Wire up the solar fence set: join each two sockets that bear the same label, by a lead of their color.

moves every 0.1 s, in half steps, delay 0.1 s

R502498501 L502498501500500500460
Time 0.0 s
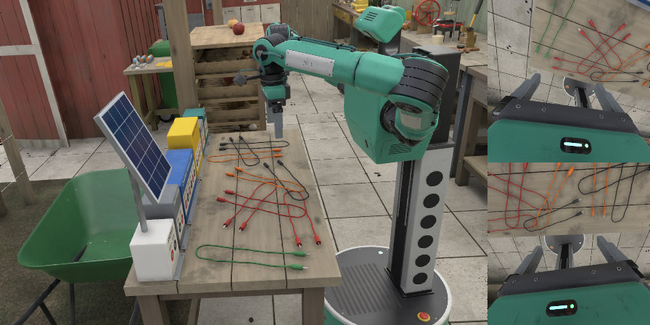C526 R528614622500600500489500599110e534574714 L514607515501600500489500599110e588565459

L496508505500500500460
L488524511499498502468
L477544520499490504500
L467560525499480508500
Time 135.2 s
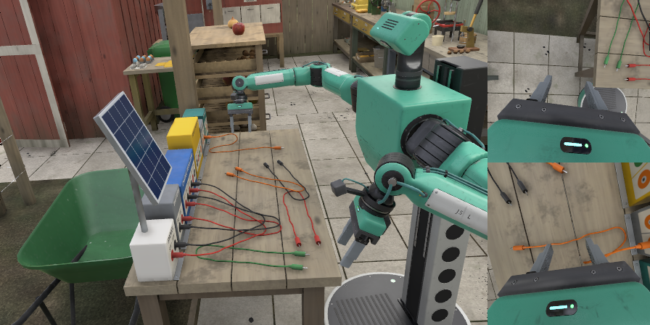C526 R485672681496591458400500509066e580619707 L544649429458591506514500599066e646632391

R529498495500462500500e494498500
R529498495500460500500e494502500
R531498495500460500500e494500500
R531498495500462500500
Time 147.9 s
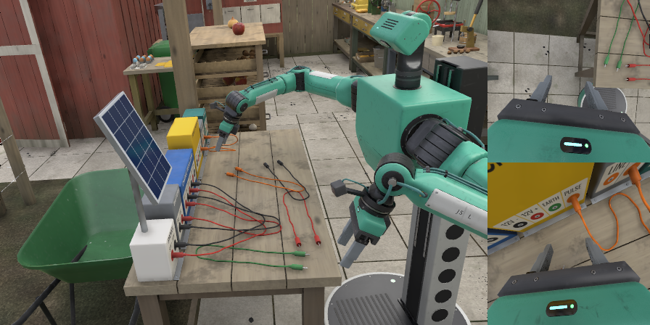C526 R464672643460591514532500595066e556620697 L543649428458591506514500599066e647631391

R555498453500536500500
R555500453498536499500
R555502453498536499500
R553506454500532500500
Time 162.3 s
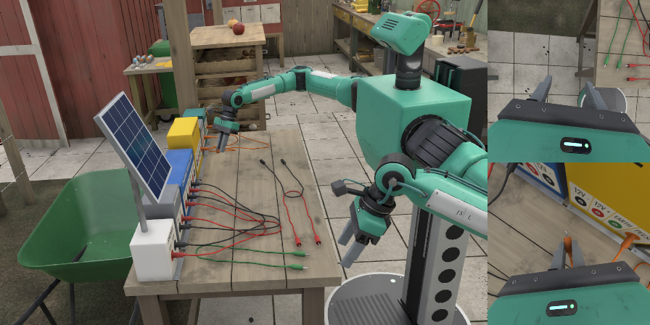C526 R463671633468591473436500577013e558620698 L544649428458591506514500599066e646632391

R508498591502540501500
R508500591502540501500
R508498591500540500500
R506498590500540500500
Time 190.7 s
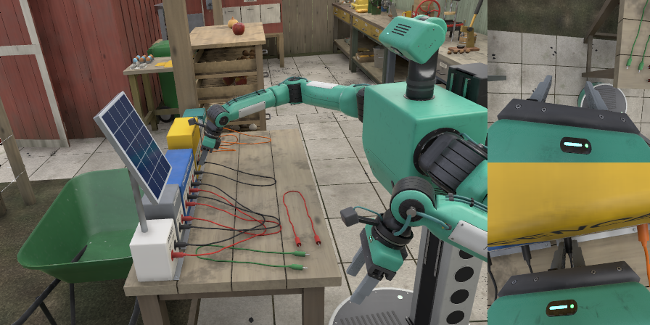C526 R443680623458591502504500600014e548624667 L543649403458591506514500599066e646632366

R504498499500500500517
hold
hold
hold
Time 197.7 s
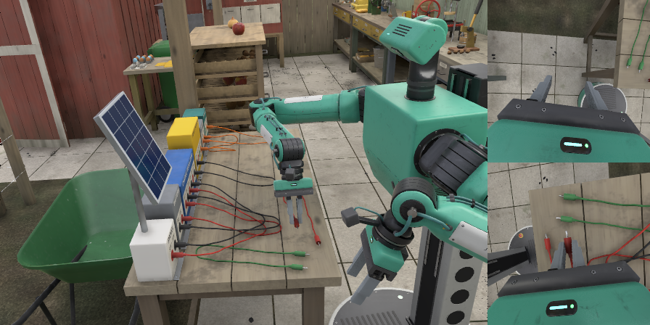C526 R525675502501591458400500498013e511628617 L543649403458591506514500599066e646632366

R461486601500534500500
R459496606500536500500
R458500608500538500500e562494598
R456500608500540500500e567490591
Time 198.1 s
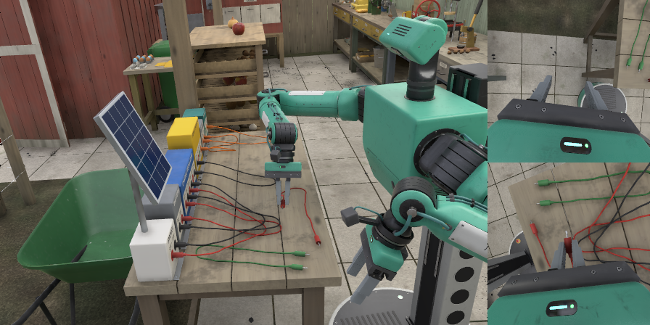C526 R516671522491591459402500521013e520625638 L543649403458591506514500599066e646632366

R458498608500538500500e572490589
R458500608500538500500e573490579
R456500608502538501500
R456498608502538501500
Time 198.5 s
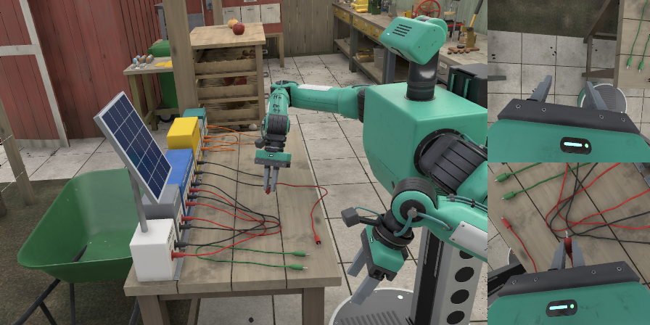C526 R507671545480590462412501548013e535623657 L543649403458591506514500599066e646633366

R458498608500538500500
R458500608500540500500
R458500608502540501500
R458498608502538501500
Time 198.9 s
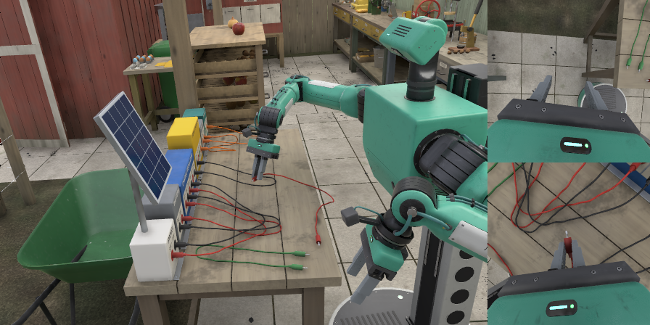C526 R497671568470591470429501571013e551623670 L543649403458591506514500599066e646633365

R457498610500538500500e561488533
R459498611500538500500
R459498611502538501500
R460500609502538501500
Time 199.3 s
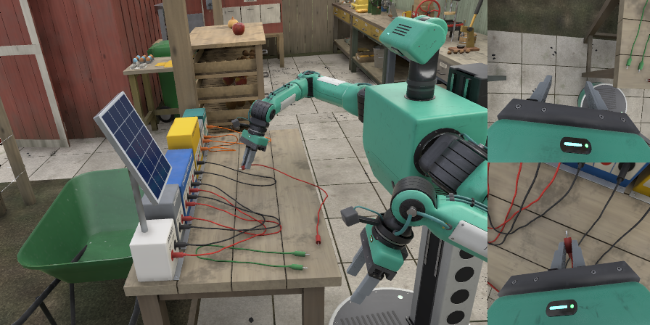C526 R488671591463591479452501588013e564621677 L543649403458591506514500599066e646632366

R458498608500540500500
R460498609500540500500
R458500608501538503500
R454506601501532503500
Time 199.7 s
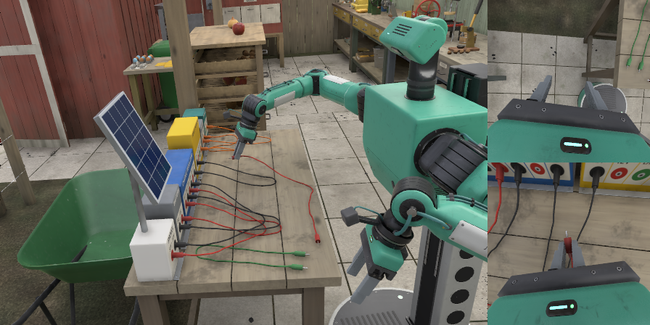C526 R479671615459591491479501598013e572620680 L543649403458591506514500599066e646632366

R448514588502526501500
R440526560500520500500e468502489
R436536529500512500500
R437530511502506501500
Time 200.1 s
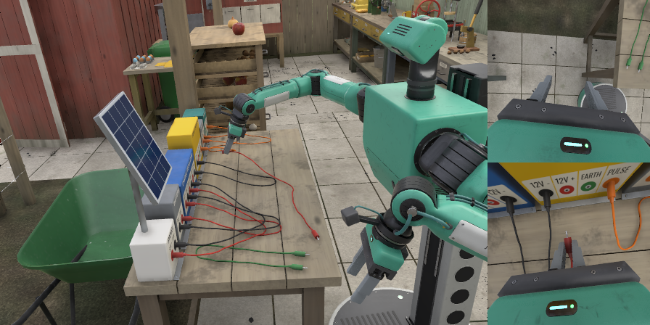C526 R467675633458591499499501600013e571621679 L543649403458591506514500599066e646632366

R444520503
R460508500
R477502499
R492498499499500502500
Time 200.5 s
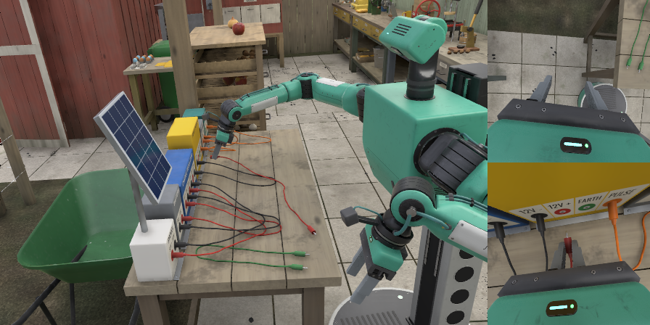C526 R456680635458591501502500600013e562623675 L543649403458591506514500599066e646632366

R498496499
hold
hold
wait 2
R503498499
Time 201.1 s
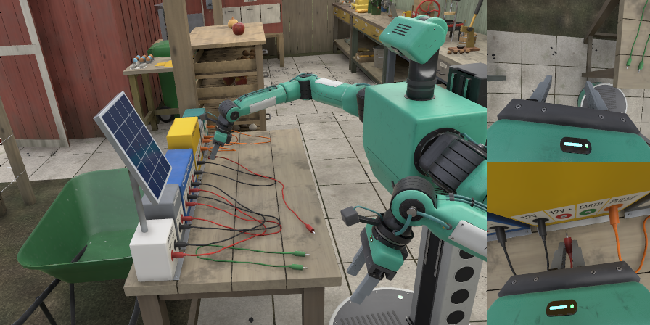C526 R454680635458591501502500600013e561623675 L543649403458591506514500599066e646632366

R503498497
hold
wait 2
R497498501
R487496502500502500500
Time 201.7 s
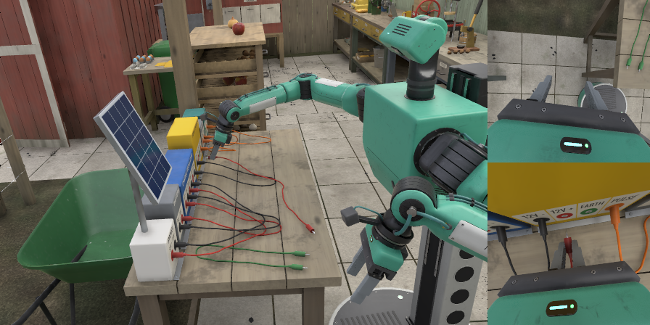C526 R454680634458591501502500600013e561623675 L543649403458591506514500599066e646632366

R479496501
R475498500
R477498501
R483498501
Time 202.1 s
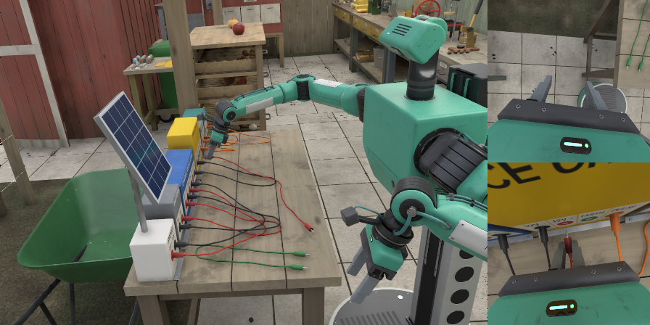C526 R450679634458591501503500600013e557624673 L543649403458591506514500599066e646632366

R485498499
R487498502
R485498501
R483498501
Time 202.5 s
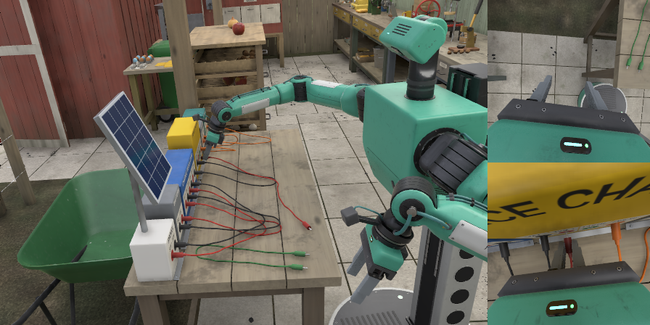C526 R446679635458591501503500600013e554624671 L543649403458591506514500599066e646632366

R481498500
R480498502
R479498501
hold
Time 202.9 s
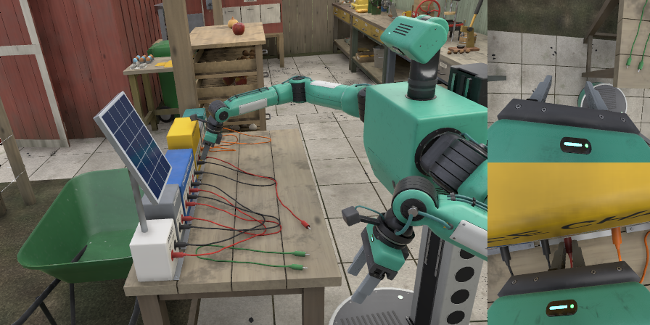C526 R444679635459591501503500600013e552624670 L543649403458591506514500599066e646632366

hold
R497498501
R506498500
R508498501
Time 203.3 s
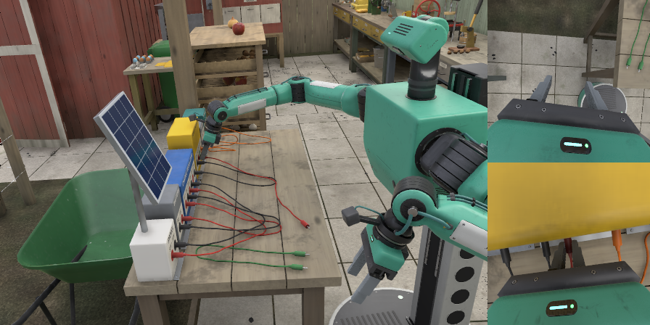C526 R444679635459591501503500600013e551624670 L543649403458591506514500599066e646632365

hold
hold
hold
R503496499500500500500
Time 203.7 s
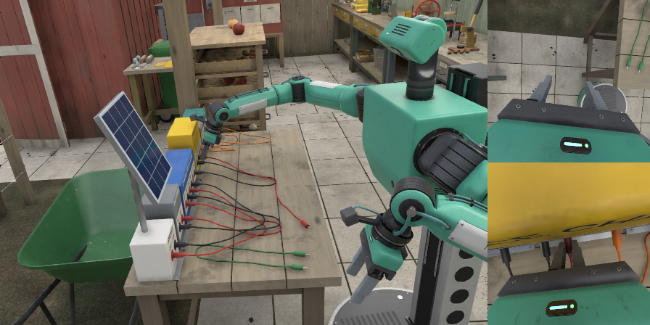C526 R444679635458591501503500600013e553624670 L543649403458591506514500599066e646632366

hold
hold
hold
R502498501
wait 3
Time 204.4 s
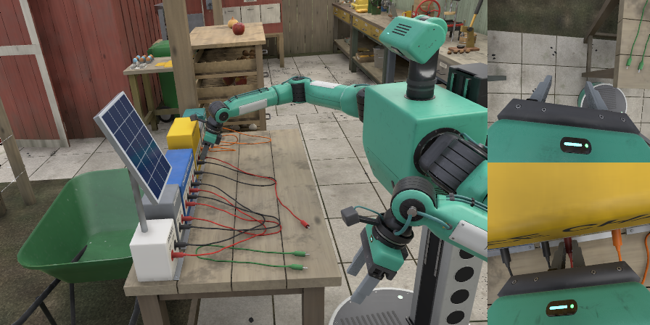C526 R444679635458591501503500600013e553625670 L543649403458591506514500599066e646632366

R502498501500500500517
hold
hold
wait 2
R511488497
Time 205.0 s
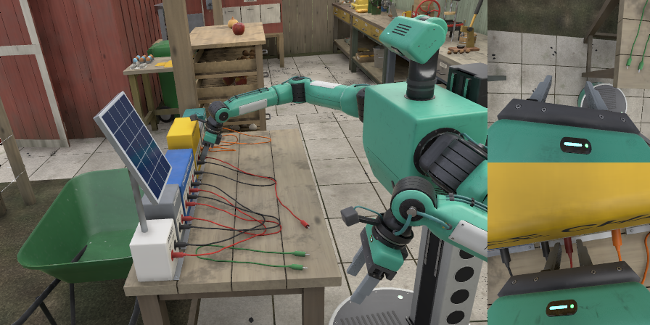C526 R444679635458591501503500600030e553625670 L543649403458591506514500599066e646632366

R523472493
R542464476500498500500
R556466451500494500536
R564476433500484500500
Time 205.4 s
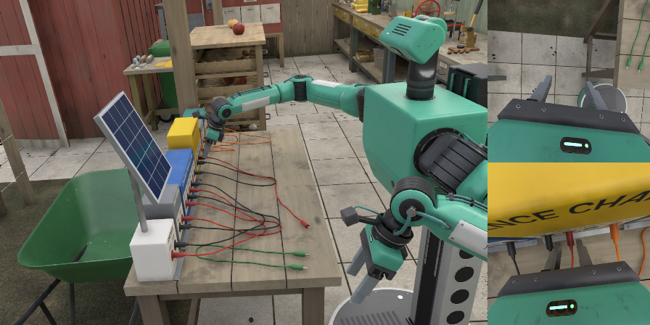C526 R448675633458591501502500600030e555623672 L543649403458591506514500599066e646632366

R564488422500472500500
R559496425499466497500
R552498431499462497500
R548500436498462499500
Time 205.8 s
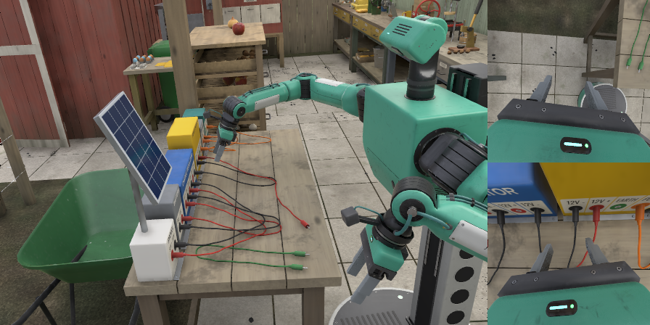C526 R460672619458590495488500599066e560623674 L543649403458591506514500599066e646632366

R550500438500462500500
R550498438500460500500e505494504
R548498438500460500500
R548498438498462499500
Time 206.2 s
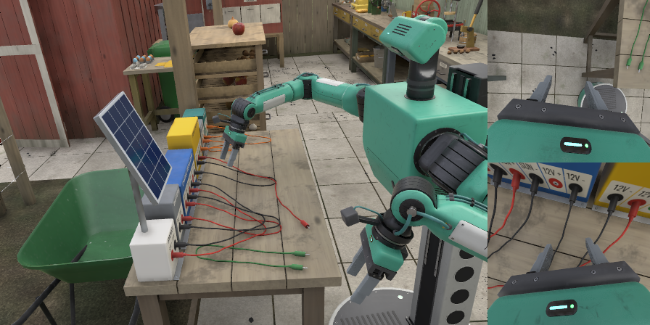C526 R471672604462591482458500591066e562622675 L543649403458591506514500599066e646632366

R550498438498462499500
R549498440500462500500
R549500440501462498500
R549500440501462498500
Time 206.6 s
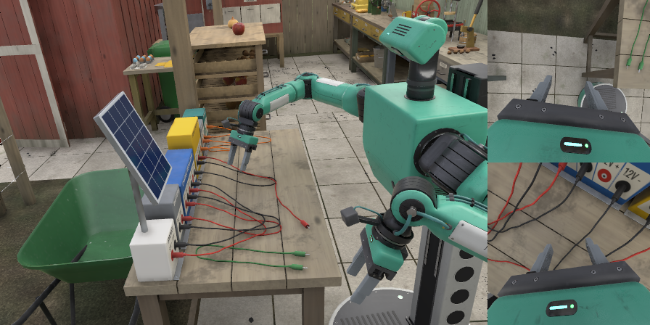C526 R481672591468591472434500575066e561623675 L543649403458591506514500599066e646632366

R550498438498462499500
R550498438498462499500
R551498441500462500500e477498488
R551498441500462500500
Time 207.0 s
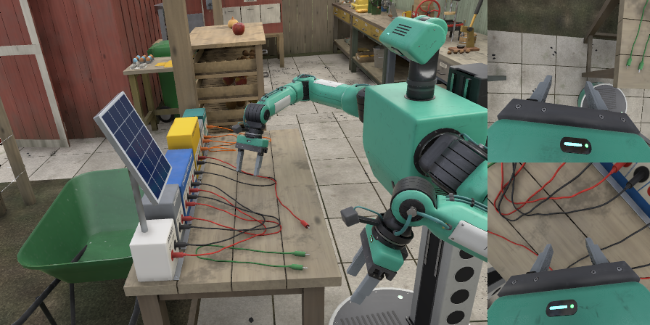C526 R490672579476591465418500557066e557624673 L543649403458591506514500599066e646632366

R549498440500460500500
R551500441500460500500
R550498443500462500500
R550498443498462499500
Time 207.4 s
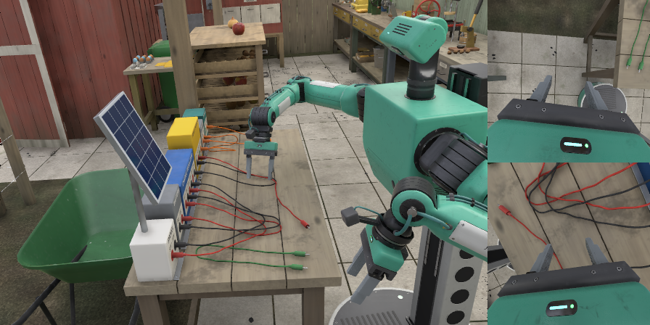C526 R502672565489591460404500527066e551624669 L543649403458591506514500599066e646632366

R550498443498462499500
R550498443500462500500e454500466
R550498443500462500500
R550498443500462500500
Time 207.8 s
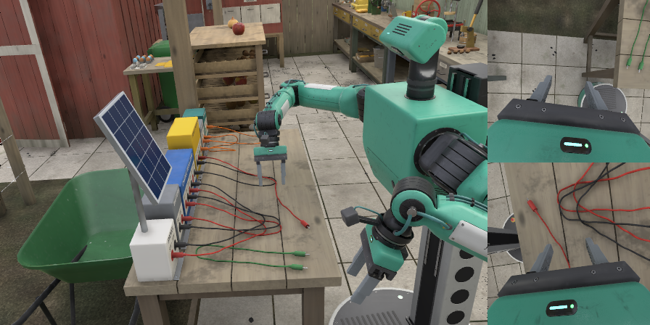C526 R513672552500591458400500499066e542625663 L543649403458591506514500599066e646632366

R550498443500462500500
R556502438500464500500
R561504430498466499500
R556510432498476499500
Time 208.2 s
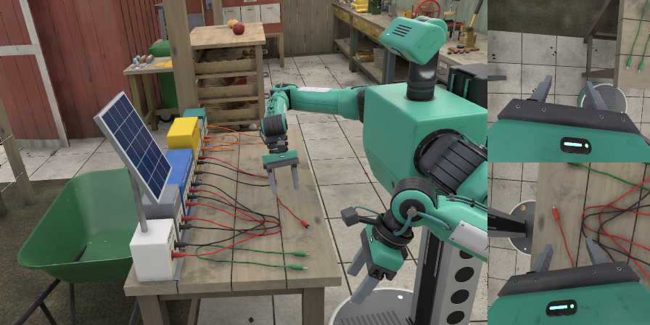C526 R524672539512591460404500471066e531627653 L543649403458591506514500599066e646633365

R543518445500488500500
R528520465500494500500
R516516482
R506510496
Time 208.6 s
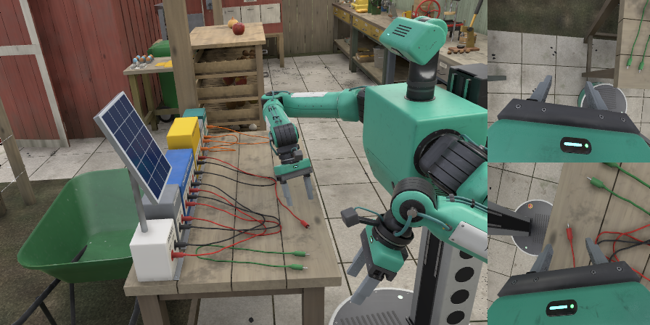C526 R533676527517591462409500460066e522630641 L543649403458591506514500599066e646633366

R502504501
R501500503
hold
hold
hold
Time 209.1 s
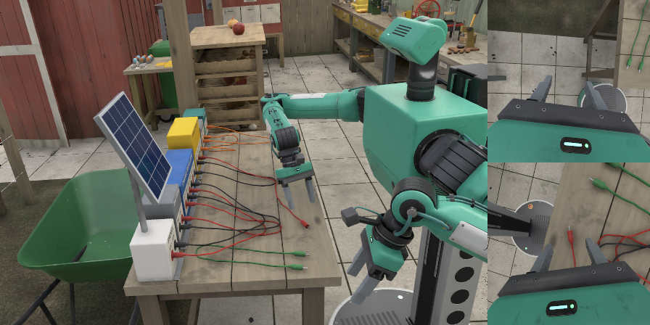C526 R534677526517591462409500459066e522631640 L543649403458591506514500599066e646633366

hold
R501498504
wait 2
R501502503500500500460
R503520499
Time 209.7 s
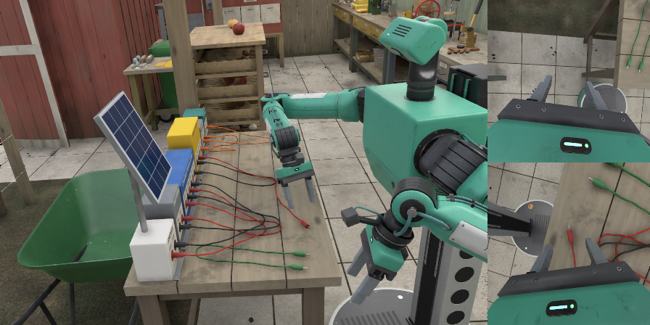C526 R533677526517591462409500459066e522631640 L543649403458591506514500599066e646633366

R503538492e498518493
R504554487e496526486
R506562483e495532484
R508552484
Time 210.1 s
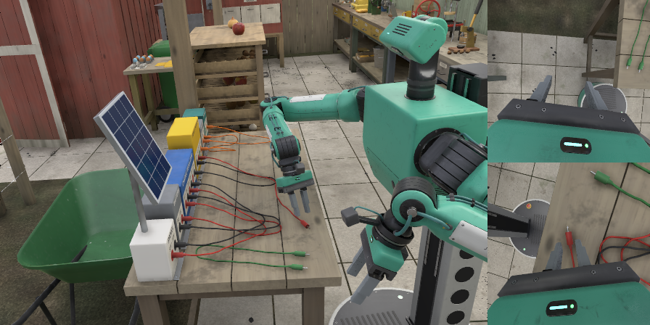C526 R534686524517591462409500460026e522635638 L543649403458591506514500599066e646632366

R506532487
R504514495
hold
R501498503
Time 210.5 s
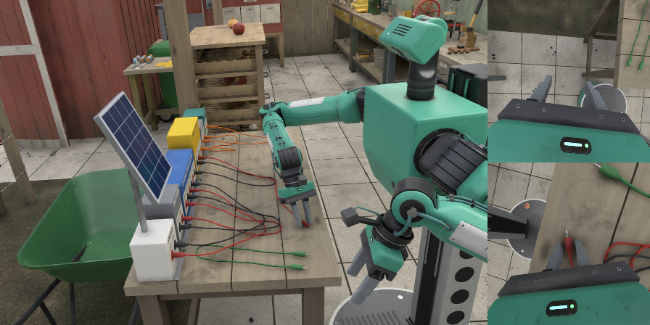C526 R534693522517591462409501460026e521640635 L543649403458591506514500599066e646632366

R501498503498500499474
hold
hold
hold
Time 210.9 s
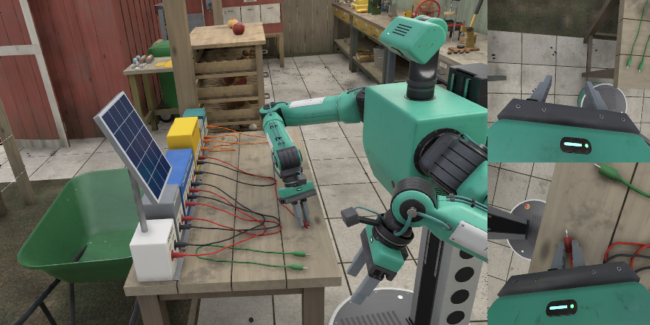C526 R534693522518591461409500460013e521640636 L543649403458591506514500599066e646632366

R504496501
R504480501
R501458503499502502500
R496432505499508502500
R493418508500516500500
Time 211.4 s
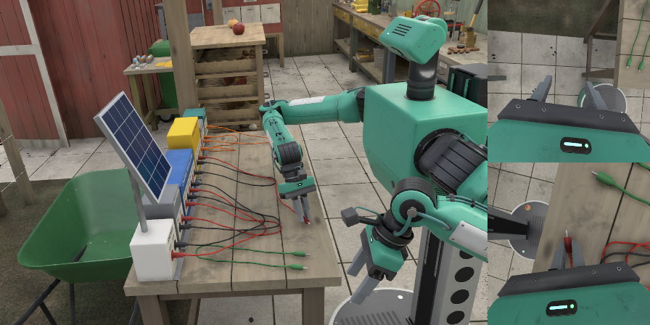C526 R534687522516591461408500461013e521638636 L543649403458591506514500599066e646632366

R483424520501526498500
R471444530500532500500e517460533
R462464540500536500500
R458480545500538500500
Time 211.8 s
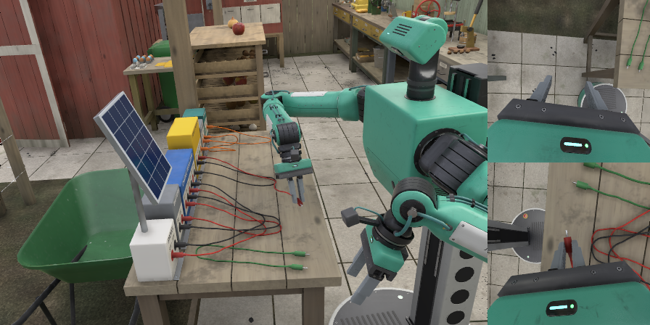C526 R529673526508591459402500480013e522629640 L543649403458591506514500599066e646632366

R455492548500538500500
R455498548500538500500
R455500548500538500500
R455500548499538502500
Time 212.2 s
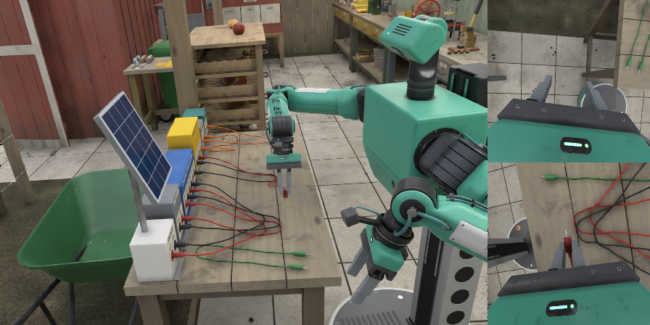C526 R521671535499591458400501505013e530627650 L543649403458591506514500599066e646632366

R454498550499538502500
R454498550500538500500
R454500550500540500500
R454500550502540501500
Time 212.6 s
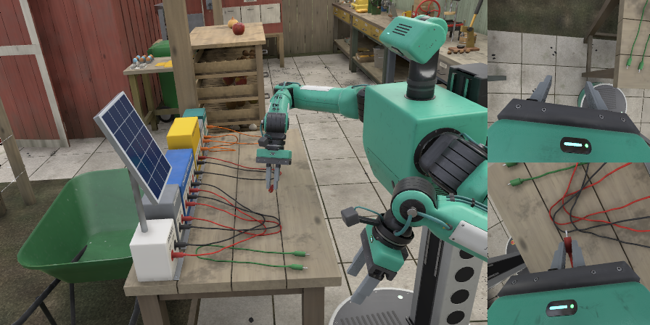C526 R511671545487590460405500532013e537626658 L543649403458591506514500599066e646632366

R456498551502538501500e523492520
R456498551500538500500e522488518
R456500551500538500500
R456500551500538500500
